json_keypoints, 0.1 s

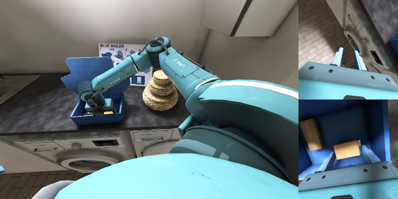R 498 -117 40, 18 -14 -97, -61 -79 0, 82. L 443 250 125, 43 4 -90, 10 -99 1, 33. Base. Head -43 44. Camera 90 -56 482, 53 -49 -69, -68 -73 0
{"right": {"points": [476.4, -100.2, 156.3, 529.4, -76.8, 39.5, 467.1, -157.5, 39.6]}, "left": {"points": [391.5, 245.4, 233.2, 445.4, 223.3, 124.9, 440.0, 276.2, 124.5]}, "base": [0.0, 0.0, 0.000], "head": [-0.751, 0.768]}

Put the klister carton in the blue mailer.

{"right": {"points": [474.5, -109.3, 210.1, 528.2, -83.6, 94.1, 465.9, -164.3, 92.1]}, "left": {"points": [391.4, 245.4, 233.3, 445.3, 223.2, 125.1, 439.9, 276.2, 124.6]}, "base": [0.1, 0.1, 0.000]}
